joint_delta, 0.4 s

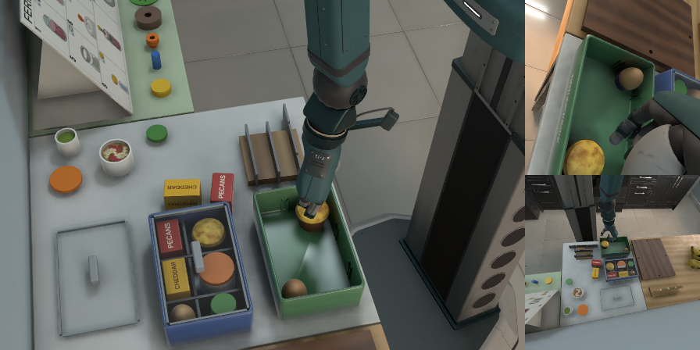R joints -19 61 128 -22 -30, 363 98 106, -20 -39 -90, 64 64 -42, 38, tips 15 10 124, 15 84 125, 6 43 74. Torso joints 942. Camera 725 746 1076, -24 -57 -78, -93 38 0

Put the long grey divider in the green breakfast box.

R501500500500499490t550542486i505538488m498531542
